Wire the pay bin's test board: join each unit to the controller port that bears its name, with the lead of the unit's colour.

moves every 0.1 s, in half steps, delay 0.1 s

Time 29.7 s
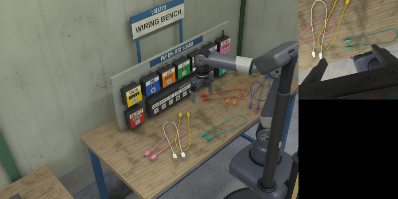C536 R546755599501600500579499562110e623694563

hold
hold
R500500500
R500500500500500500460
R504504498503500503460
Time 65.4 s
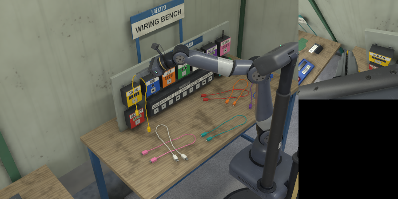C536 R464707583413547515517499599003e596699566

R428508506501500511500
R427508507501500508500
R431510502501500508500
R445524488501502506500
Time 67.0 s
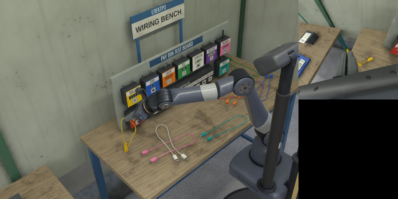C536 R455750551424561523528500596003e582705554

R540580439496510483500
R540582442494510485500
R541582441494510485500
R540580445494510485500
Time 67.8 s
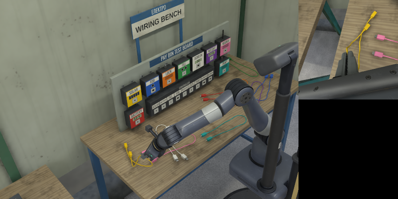C536 R470784527443577528543499590003e577710543

R547582469491512485500
R542576475493510486500
R535572480493508489500
R523556488495506493500
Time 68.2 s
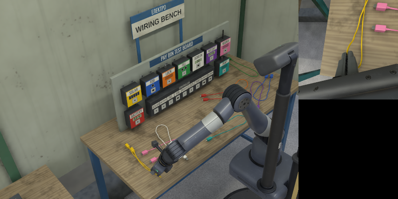C536 R480802520454584528551499586003e574713538

R514538496498502496500
R506518499
hold
hold
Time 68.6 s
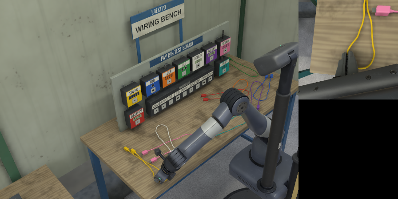C536 R483811518458587527553499585003e572715536

hold
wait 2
R500496500
hold
hold
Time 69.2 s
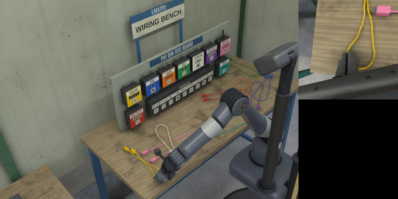C536 R483811518458587527553499585003e572715536

hold
R502498501500500500529
hold
hold
hold
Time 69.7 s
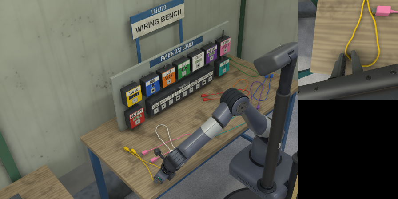C536 R483811518458587527553499585025e572715536

hold
hold
R502490501
R502474501
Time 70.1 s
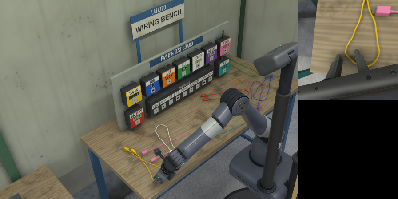C536 R483811518458587527553499585032e572715536

R505452507499494502500
R513428519500482500500
R523418532500472500500
R534424544500466500500
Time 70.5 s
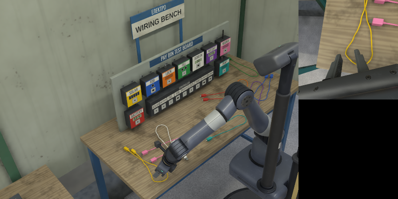C536 R485799520455586523544499590032e577711539

R541434554500464500500
R546442564500464500500
R552452572500464500500
R559460577500464500500
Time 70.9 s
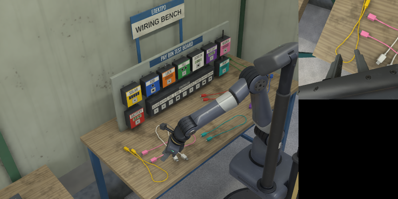C536 R496784535450586508515500599032e599698555

R559470580501466498500
R560478581501468498500
R563484583500470500500
R565488587502472501500
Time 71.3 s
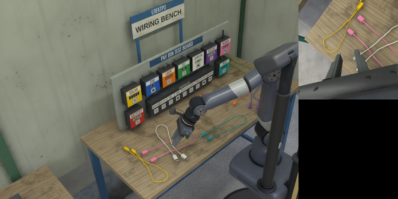C536 R508779549450587497494500600032e612695561

R565494587503474500500
R563500583503474500500
R562502585501474498500
R564504586501476498500
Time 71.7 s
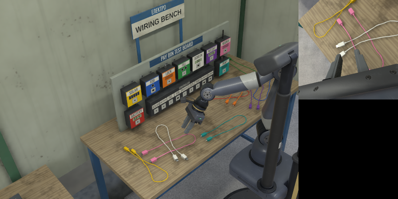C536 R524778570452586486472500596032e629694562

R564508586501478498500
R564512586501478498500
R565514587503478500500
R565516587503480500500
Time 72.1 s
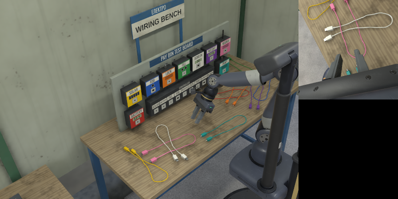C536 R538780589454586478456499590032e630694559

R565516587501480498500
R562518588501480498500
R564520586503480497500
R565522587501480496500
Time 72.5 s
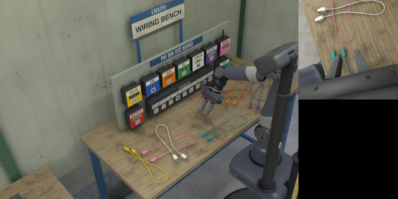C536 R553783607457586472444499583032e623694563

R564524586500482497500
R564524589501482498500
R565524587501482498500
R565526587503482497500
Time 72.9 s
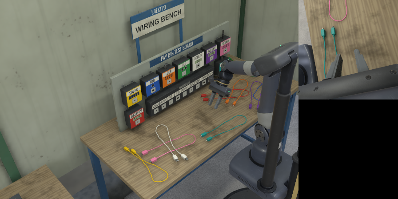C536 R565787623461586467434499575032e619695573

R564528586501482496500
R564528586500484497500
R565528587501484498500
R565528585501484498500
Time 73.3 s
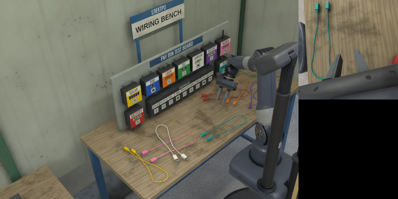C536 R579793641465586463426499567032e617699590

R563530583500484497500
R560530581500484497500
R551524570501488498500
R536518548501492498500
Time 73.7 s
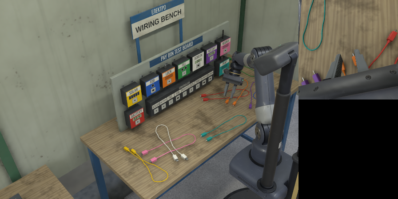C536 R594800661471586459418499557032e619708611

R521510525
R508504509501498498500
hold
hold
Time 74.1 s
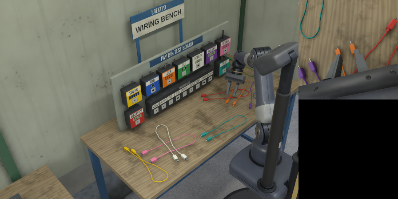C536 R597801664472587458417500555032e620710614

hold
hold
R500500497
hold
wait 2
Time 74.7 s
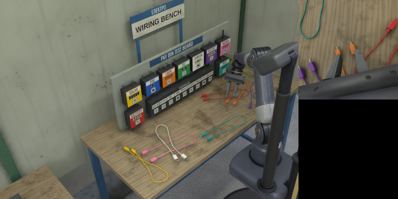C536 R597801664472587458417500555032e620710614

R489508494500496500500
R479516488500492500500
R476520488500490500500
R478520489500490500500
R487518494
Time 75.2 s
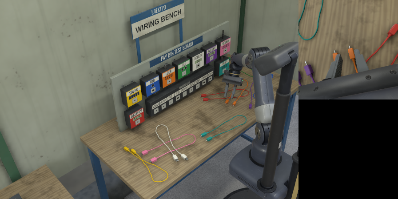C536 R593805662475587457413500550032e617711615

R495520496
R501526498
R501528498
R500524500
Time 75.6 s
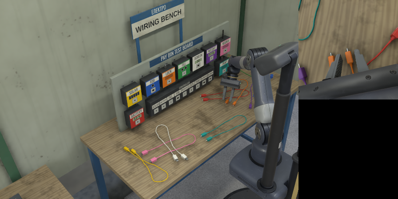C536 R591809661476587456413500549032e616712617

R500516500
hold
R501506498
hold
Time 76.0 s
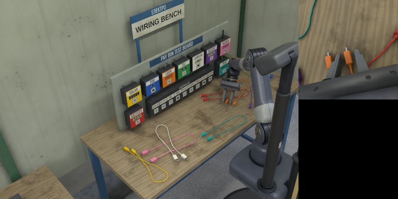C536 R591812661476586456413500549032e616713618

hold
R501506498502500501469
hold
hold
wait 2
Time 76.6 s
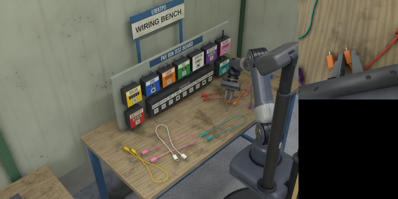C536 R592812661476586456413500549015e616713618

hold
R494498501
R494482501
R496454499500504500500
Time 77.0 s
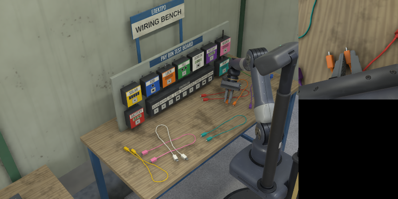C536 R591812661475587456413500549014e616713617

R493424499500514500500
R484420500500524500500
R480438499500532500500
R476460501499534502500
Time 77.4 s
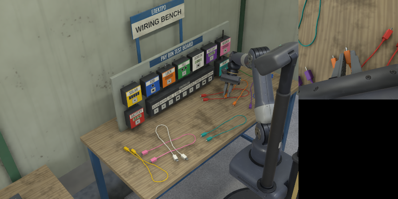C536 R589799662471587460418500557014e617708611

R476476501499536502500
R476486501500536500500
R476490501500536500500
R477494502502538501500
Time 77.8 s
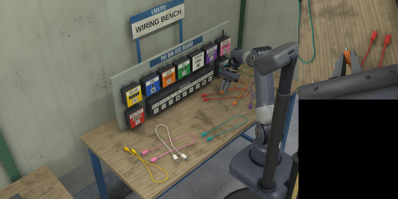C536 R583792662460587470439500579014e618704604

R476496504502538501500
R477496502500536500500
R477496502500536500500
R479496503500536500500
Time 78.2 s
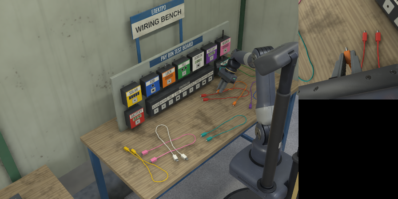C536 R578792663453587482464500593014e618702598

R477498502500536500500
R479500503500536500500
R479500503502538501500
R479500503502536501500
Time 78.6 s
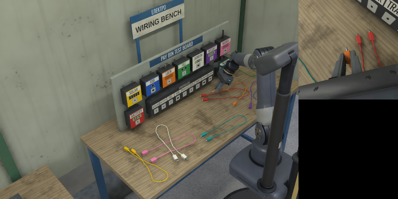C536 R574792664451587494487500599014e618700594

R479500503500536500500
R479500503499536502500
R482500503500536500500
R482500503500536500500
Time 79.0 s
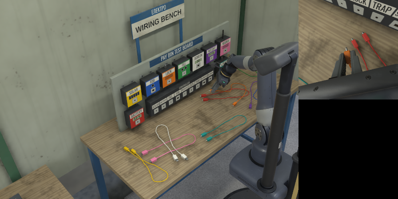C536 R569792665451586510519500598014e617698588

R480500502500536500500
R480502502500536500500
R482502503500536500500
R482502503500538500500
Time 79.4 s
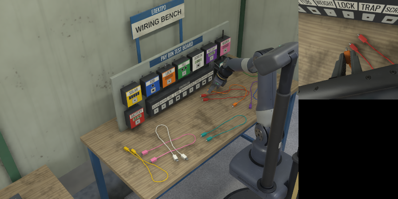C536 R565792666455587521542499591014e616697585

R482502503500538500500
R482504503500536500500
R481508508500536500500
R473516517499532502500
